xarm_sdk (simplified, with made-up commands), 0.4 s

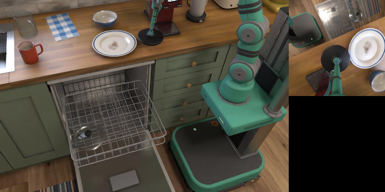R 374 -426 981, 8 -11 -99, 97 -24 11, 0. Camera 821 703 1798, -24 -63 -74, -95 32 3
arm.set_servo_cartesian([373.9, -426.0, 981.0, 173.7, 5.2, 75.7])
arm.set_gripper_position(0)

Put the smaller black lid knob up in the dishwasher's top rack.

arm.set_servo_cartesian([407.3, -357.3, 1020.8, 173.8, 5.1, 75.7])
